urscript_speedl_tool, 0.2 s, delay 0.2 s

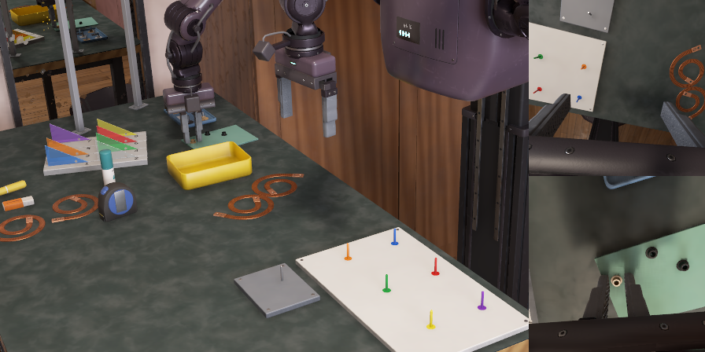R -215 792 1906, 0 100 0, 95 0 30, 18. L 41 563 1403, 0 100 0, -57 0 82, 110. Base. Camera 811, -2 43 90, 100 6 0

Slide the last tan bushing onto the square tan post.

speedl(in_tool([-0.001, 0.000, -0.002, 0.00, 0.00, 0.00]), a=5) # right
rq_move(255) # right
speedl(in_tool([0.000, 0.000, 0.000, 0.00, 0.00, 0.00]), a=5) # left
rq_move(0) # left
set_base([0.000, 0.000, 0.00])
